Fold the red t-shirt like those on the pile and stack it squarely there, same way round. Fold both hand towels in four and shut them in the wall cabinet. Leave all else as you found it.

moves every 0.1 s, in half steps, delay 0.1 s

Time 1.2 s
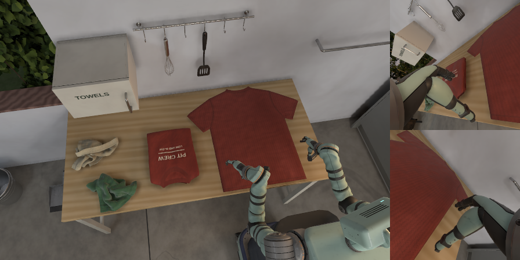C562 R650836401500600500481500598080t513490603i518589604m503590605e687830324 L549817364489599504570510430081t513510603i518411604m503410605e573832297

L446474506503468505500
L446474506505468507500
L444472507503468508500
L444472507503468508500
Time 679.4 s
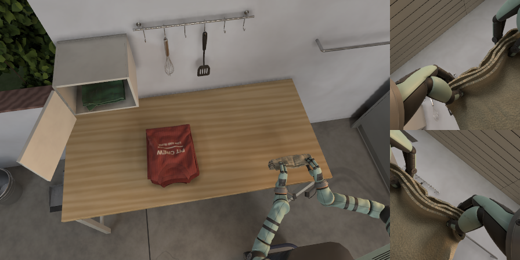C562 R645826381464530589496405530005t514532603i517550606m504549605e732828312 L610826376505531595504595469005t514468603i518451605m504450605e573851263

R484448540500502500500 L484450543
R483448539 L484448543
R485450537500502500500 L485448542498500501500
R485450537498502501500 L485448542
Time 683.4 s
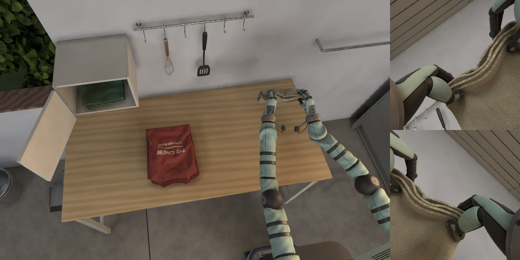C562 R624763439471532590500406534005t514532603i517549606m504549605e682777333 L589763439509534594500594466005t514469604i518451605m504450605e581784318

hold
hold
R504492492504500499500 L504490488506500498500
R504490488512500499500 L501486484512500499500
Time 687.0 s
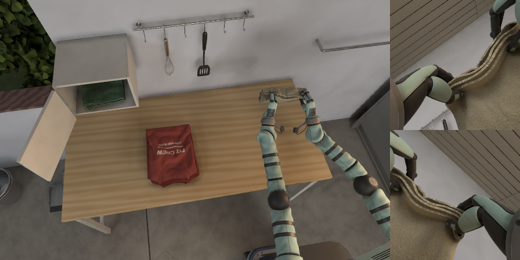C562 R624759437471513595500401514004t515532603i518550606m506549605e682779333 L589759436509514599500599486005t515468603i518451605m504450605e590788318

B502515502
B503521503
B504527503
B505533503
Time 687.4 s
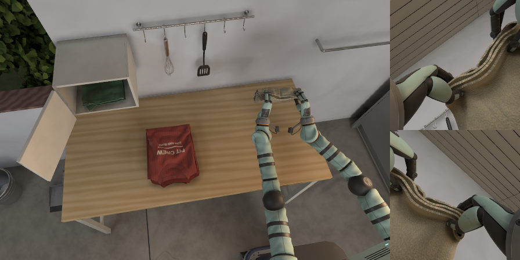C562 R615759436470513595500401514004t515532603i518550606m506549605e675779333 L581759436509514599500599486005t515468603i518451605m504450605e583788318

B505538504
Lm500513493 B506543505
B507548506
B507552506
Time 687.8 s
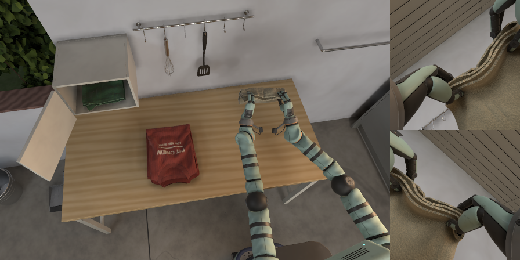C562 R592759436469513594500401514004t515532603i518550606m506549605e651779333 L557759435507514599500599486005t514468603i518451605m502450605e560788316

B507556506
B508559507
B509563507
R500496493 B509566507
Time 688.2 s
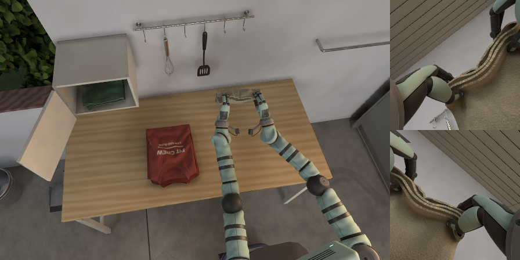C562 R565759434467513594500401514004t515532603i518550606m506549605e631779333 L531759432505514599500599486005t514468603i518451605m502450605e539788315

B509568508
B510569508
B510571508
B510571508
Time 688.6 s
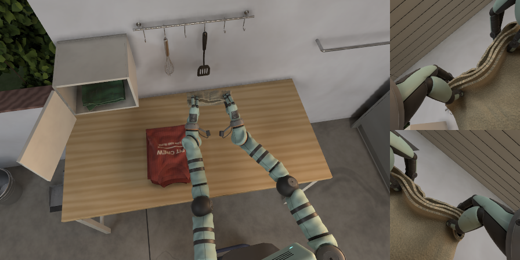C562 R530759431465513593499401514004t515532603i518550606m506549605e598779332 L495759429503514599501599486005t514468603i518451605m502450605e507788312

B510571508
B510571508
B509571508
B509570508
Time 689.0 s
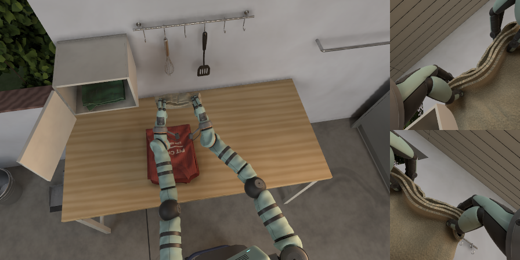C562 R493759428463513592499401514004t515532603i518550606m506549605e564779330 L459759425501514599501599486005t514468603i518451605m502450605e474788307

B509567508
B509565507
B509563507
B508559506
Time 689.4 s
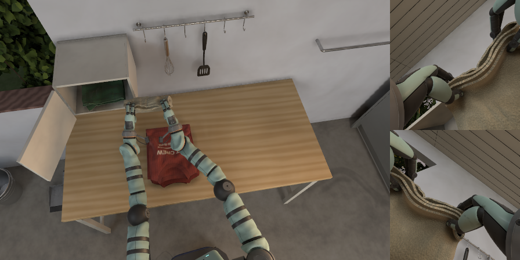C562 R458759423461513591498401513004t515532603i518550606m506549605e532779327 L424759419498514599501599486005t514468603i518451605m502450605e442788303

B508555506
B507551506
B506547506
B506542505
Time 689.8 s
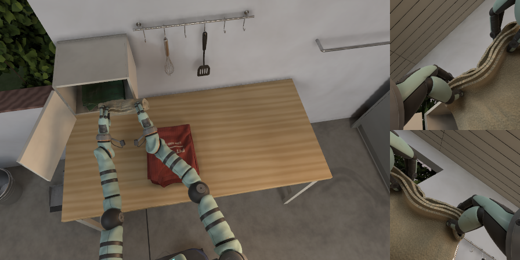C562 R431759420459513590498401514004t515532603i518550606m506549605e505779325 L397759415496514599502599486005t514468603i518451605m502450605e416788298

B506537504
B505532503
B503526503
B502520502
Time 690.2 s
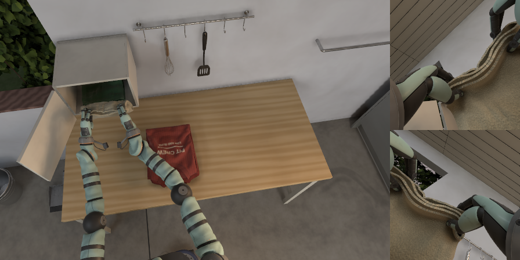C562 R411759417458513590498401514004t515532603i518550606m506549605e484779322 L377759411495514599502599486005t514468603i518451605m502450605e395788294

B502514502
Lt504467481 B502509501
hold
hold
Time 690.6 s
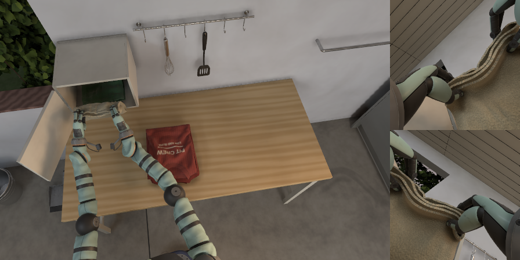C562 R406759415458513590498401513004t515532603i518550606m506549605e480779322 L372759410495514599502599487005t514468603i518451605m502450605e391788293

hold
hold
hold
hold
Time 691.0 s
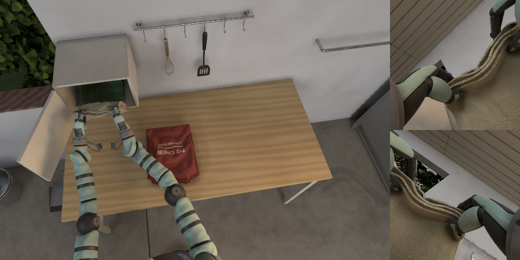C562 R407759416458513590498401513004t515532603i518550606m506549605e479779322 L373759410495514599502599486005t514468603i518451605m502450605e390788293

hold
hold
hold
hold
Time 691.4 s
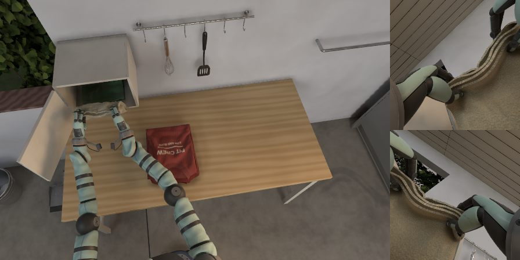C562 R407759416458513590498401513004t515532603i518550606m506549605e479779322 L373759410495514599502599486005t514468603i518451605m502450605e390788293

hold
R504502492 L501502492
R504508492 L501508492
R504506495 L501506492
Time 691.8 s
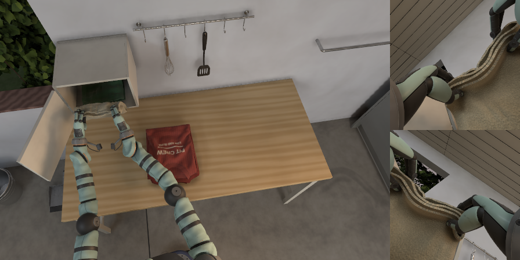C562 R407760415458513590498401513004t515532603i518550606m506549605e479779322 L373760410495514599502599486005t514468603i518451605m502450605e391788293

hold
R504496492
hold
hold
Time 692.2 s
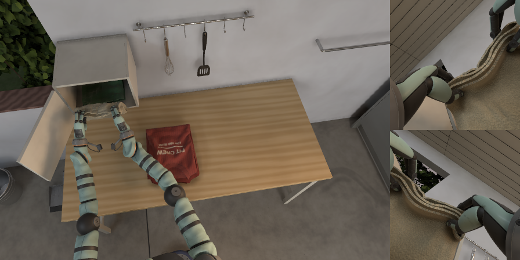C562 R407761416458513590498401513004t515532603i518550606m506549605e479780322 L373761410495514599502599486005t514468603i518451605m502450605e391788293

hold
hold
B502500500
B509499500
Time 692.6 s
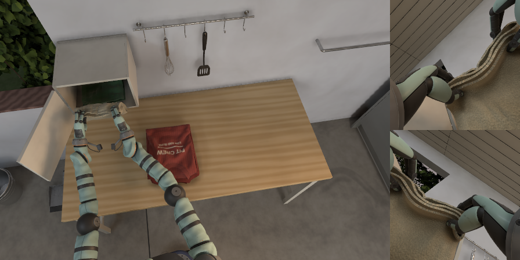C562 R407760416458513590498401513004t515532603i518550606m506549605e479780322 L373761410495514599502599487005t514468603i518451605m502450605e391788294

B519498500
L501502502 B529497501
B538496501
B545496500
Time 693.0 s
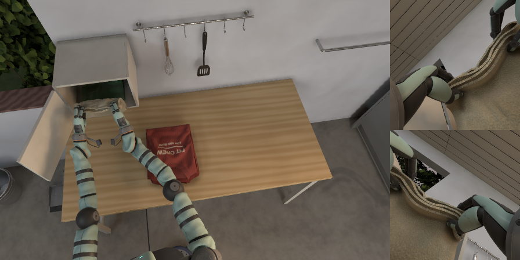C562 R404760426457513590498401513004t515532603i518550606m506549605e476780333 L370760421495513599502599487005t514468603i518451605m502450605e388788305

B550495500
B553495501
B555495501
B553495500
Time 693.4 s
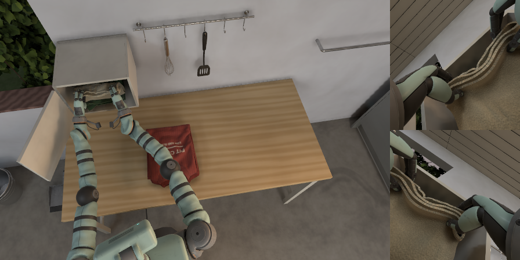C562 R400761447457513589498401514004t515532603i518550606m506549605e473780350 L366761442494514599502599486005t514468603i518451605m502450605e385788322

B550495500
B544495501
B537496501
B528497500
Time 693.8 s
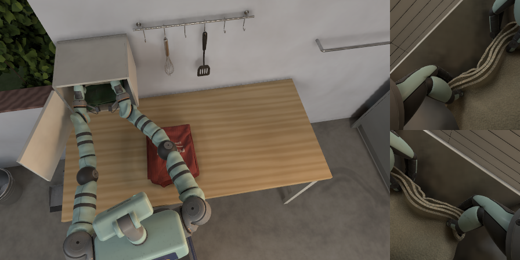C562 R395761469457513589498401514004t515532603i518550606m506549605e469780372 L361762463494514599502599486005t514468603i518451605m502450605e380789343

B518499500
hold
hold
hold
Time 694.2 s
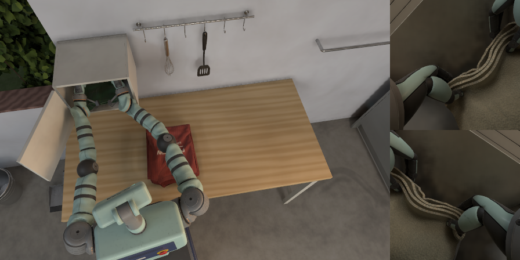C562 R393761474457513589498401513004t515532603i518550606m506549605e467780381 L360761469494514599502599487005t514468603i518451605m502450605e379789352

hold
hold
hold
hold
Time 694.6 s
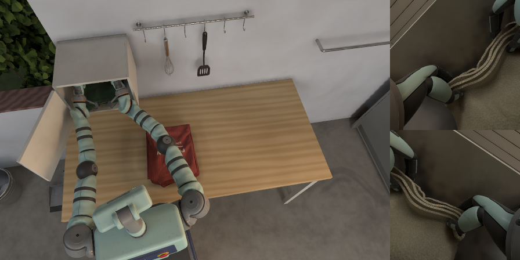C562 R394760473457513589498401513004t515532603i518550606m506549605e467780380 L360761468494514599502599487005t514468603i518451605m502450605e378788351

hold
hold
hold
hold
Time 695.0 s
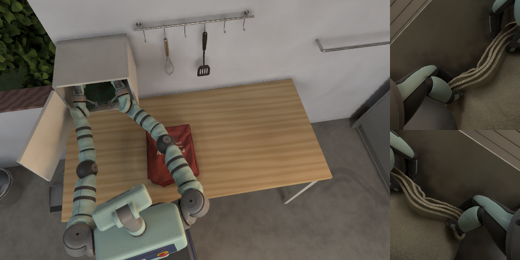C562 R394760474457513589498401513004t515532603i518550606m506549605e467780380 L360761468494514599502599487005t514468603i518451605m502450605e378789351

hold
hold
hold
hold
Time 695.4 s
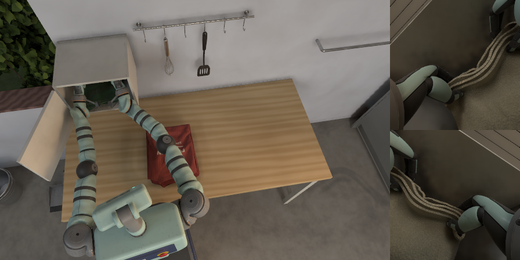C562 R394761474457513589498401513004t515532603i518550606m506549605e467780380 L360761468494514599502599486005t514468603i518451605m502450605e378788351

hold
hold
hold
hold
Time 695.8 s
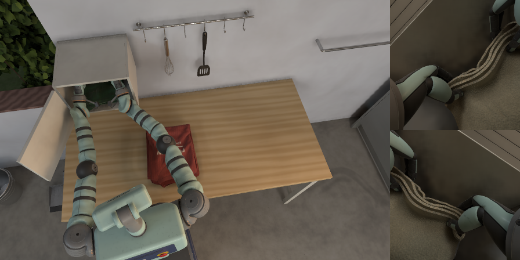C562 R394761474457513589498401513004t515532603i518550606m506549605e467780380 L360761468494514599502599486005t514468603i518451605m502450605e378789351

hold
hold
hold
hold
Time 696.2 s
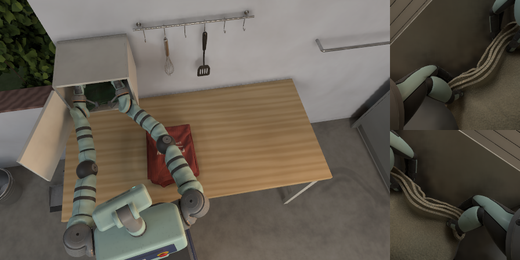C562 R394761474457513589498401513004t515532603i518550606m506549605e467780380 L360761468494514599502599486005t514468603i518451605m502450605e378788351

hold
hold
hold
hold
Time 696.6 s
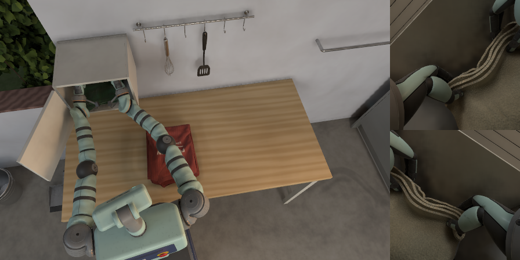C562 R394761474457513589498401513004t515532603i518550606m506549605e467780380 L360761468494514599502599486005t514468603i518451605m502450605e378789351

R503508498497500500500 L499506496497500500500
R501520502 L497518500
R500524503497500500500 L497524502497500500500
R500520500494502499500 L496524501494500499500
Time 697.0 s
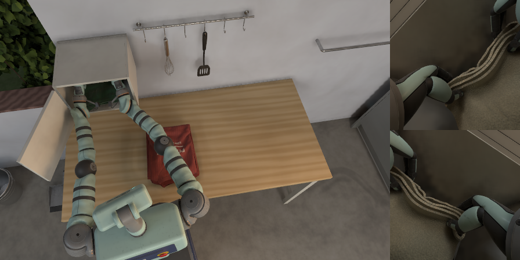C562 R393765476457515589498401515004t515532603i518550606m506549605e461780377 L359765470494515599502599485005t514468603i518451605m502450605e376784352

R502518496493502497500 L494520495492500499500
R504518492492500499500 L500514490492500499500
R508514490493500500500 L508512487492500499500
R510512490493500500500 L509510489494500499500
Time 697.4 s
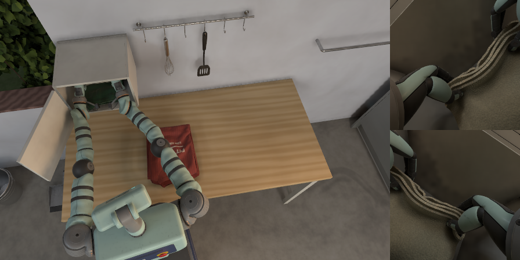C562 R393770476458520588497402521005t515532604i518549606m506549605e462782378 L358770470495522597503598479005t514468603i518451605m502450605e377788351

R508514490492500499500 L505512489494500499500
R504512488492500499500 L501512487492500499500
R504514485492500499500 L497512482492500499500
R505510482492498499500 L501510480492500499500
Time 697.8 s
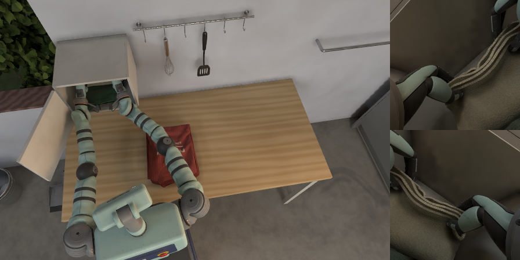C562 R393774474458526587496404527005t515532604i517549606m506549605e468785380 L359773469495527596504596473005t514468604i518452605m502450605e376795350

R506510484492498499500 L503508481492500499500
R506510484492500499500 L506508481492500499500
R506510484492500499500m498488494 L506504481494500499500
R505510482492500499500 L505510479493502500500
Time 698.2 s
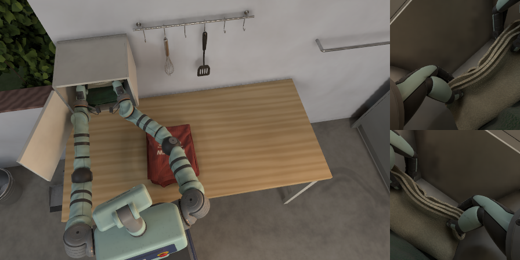C562 R394777472458533585495406533005t514531604i517549606m505549605e473788382 L359776466495533594506594468005t514468604i518452605m502451605e367800346

R505510482492500499500 L507510478492502499500
R505508482492500499500t504534481 L505514479489500498500
R506508481492500499500 L506510481490500500500
R506508481492500499500t504534480m502488494 L506508481490502500500
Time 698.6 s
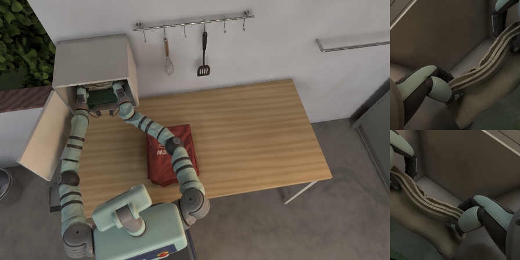C562 R394780468459539583493408540004t514531604i517549606m502548605e477791383 L360780463495539592507592461005t514469604i518452605m502451605e354797342

R506508484492500499500 L506508481490502500500
R506508484492500499500e503514498 L505508482490500500500
R505506482492500499500 L505506482492500499500
R505506482493500500500 L505504482493502497500
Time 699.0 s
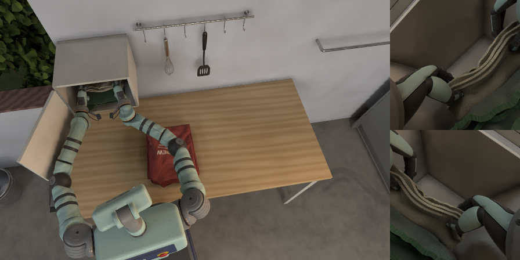C562 R395783466459544580492411545004t514531604i517549606m504548605e479794383 L360782460495545589507589456005t514469604i518452605m502451605e348795339

R506504484494500499500t504535480 L503504483493502500500
R506504484494500499500 L504504485493500500500
R505506482494500499500 L506504484494500499500
R503504483494500499500 L505504482494500499500
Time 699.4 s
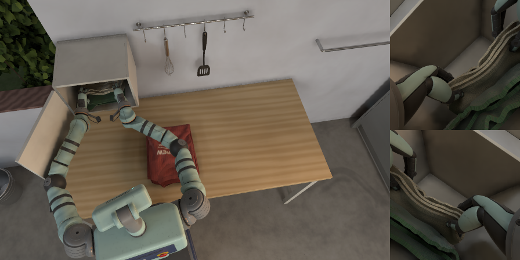C562 R395785462460548578492413549004t514531604i517549606m504548605e481796383 L361784457496549587508587451005t514469604i518452605m502451605e344793337

R502500489
L502498496497500500500
hold
hold
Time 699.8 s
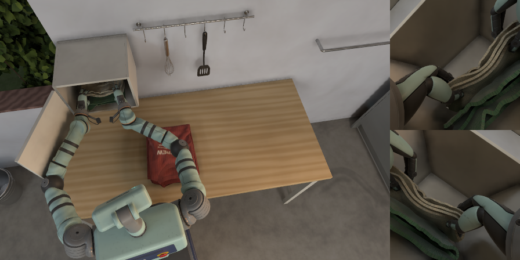C562 R396785461460550577492414551004t514531604i517549606m504548605e482797383 L361785455497551586508586449005t514469604i518452605m502451605e342791335

L502496496
hold
R505496497
hold
hold
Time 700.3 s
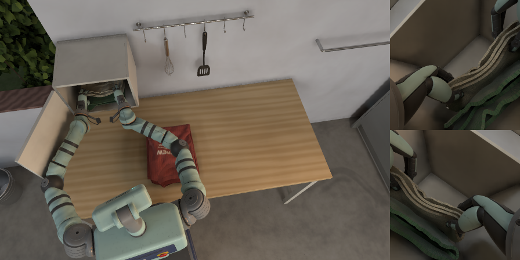C562 R396785461460550577491414551004t514531604i517549606m504548605e482797383 L361785455497551586508586449005t514469604i518452605m502451605e342791335

R503496498
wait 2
Le508514504
Le513526505
Le518530505
